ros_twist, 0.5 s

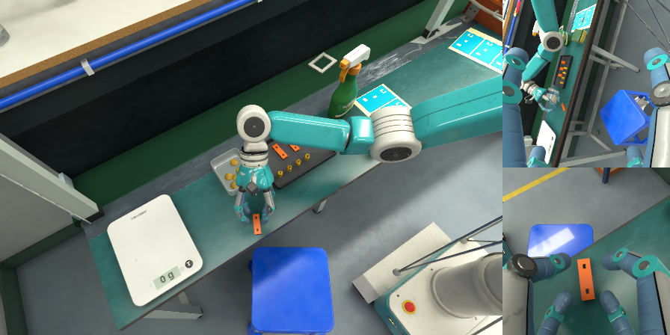R 539 -481 54, 35 54 -76, 29 -84 -46, 43, tips 0 -28 123, 28 0 123, 0 28 123, -29 0 123. L 402 61 295, -38 -80 -47, -82 53 -24, 126, tips 0 73 123, 73 0 123, 0 -73 123, -73 0 123. Camera 631 -283 683, -21 -43 -88, -85 53 -6

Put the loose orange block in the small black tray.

right_twist: {linear: {x: 0.001, y: 0.017, z: -0.033}, angular: {x: 0.01, y: -0.04, z: 0.20}}
right_gripper: {position: 0.043}
right_thumb: {thumb_x: 0.000, thumb_y: 0.000, thumb_z: 0.000}
right_index: {index_x: 0.000, index_y: 0.000, index_z: 0.000}
right_middle: {middle_x: 0.000, middle_y: 0.000, middle_z: 0.000}
right_ring: {ring_x: 0.000, ring_y: 0.000, ring_z: 0.000}
left_twist: {linear: {x: 0.000, y: 0.000, z: 0.000}, angular: {x: 0.00, y: 0.00, z: 0.00}}
left_gripper: {position: 0.126}
left_thumb: {thumb_x: 0.000, thumb_y: 0.000, thumb_z: 0.000}
left_index: {index_x: 0.000, index_y: 0.000, index_z: 0.000}
left_middle: {middle_x: 0.000, middle_y: 0.000, middle_z: 0.000}
left_ring: {ring_x: 0.000, ring_y: 0.000, ring_z: 0.000}
